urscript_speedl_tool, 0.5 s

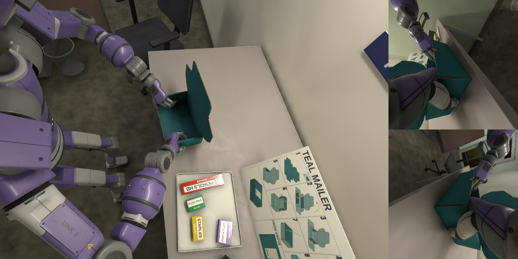R 22 788 277, 64 76 11, -23 5 97, 5, tips 15 41 124, 21 60 124, 4 61 124, -12 61 121. L -51 788 514, 58 77 26, -35 -6 94, 5, tips 15 -42 124, 21 -61 124, 4 -62 125, -13 -63 121. Base. Camera 810, 8 91 41, 100 -9 0

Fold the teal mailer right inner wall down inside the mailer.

speedl(in_tool([0.000, 0.000, 0.000, 0.00, 0.00, 0.00]), a=5) # right
rq_move(255) # right
set_thumb([0.000, 0.000, 0.000]) # right
set_index([0.000, 0.000, 0.000]) # right
set_middle([0.002, -0.002, -0.001]) # right
set_ring([0.000, 0.000, 0.000]) # right
speedl(in_tool([0.000, 0.000, 0.000, 0.00, 0.00, 0.00]), a=5) # left
rq_move(255) # left
set_thumb([0.000, 0.000, 0.000]) # left
set_index([0.000, 0.000, 0.000]) # left
set_middle([0.000, 0.000, 0.000]) # left
set_ring([0.000, 0.000, 0.000]) # left
set_base([0.038, -0.123, 0.077])
